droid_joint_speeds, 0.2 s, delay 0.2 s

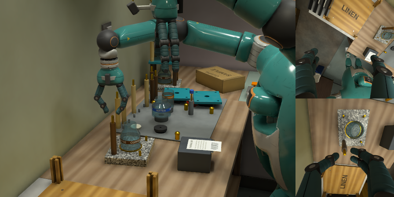R joints 109 52 -87 65 -72 89 52, 592 -202 196, -2 3 -100, -96 28 3, 27, tips 0 -23 145, 12 22 147, -12 21 147. L joints 138 56 -85 62 -60 115 -49, 492 187 469, 0 0 -100, 0 -100 0, 126, tips 0 75 145, 12 -74 147, -12 -74 147. Torso joints 462. Base. Camera 671 1088 703, -14 -93 -34, -99 16 -1

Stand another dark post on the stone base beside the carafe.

[-0.04, 0.56, 0.01, 0.46, -0.05, 0.06, -0.10, 0.78, 0.000, 0.000, 0.000, 0.000, 0.000, 0.000, 0.000, 0.000, 0.000, 0.00, 0.00, 0.00, 0.00, 0.00, 0.00, -0.01, 0.00, 0.000, 0.000, 0.000, 0.000, 0.000, 0.000, 0.000, 0.000, 0.000, 0.000, 0.000, 0.000, 0.00]
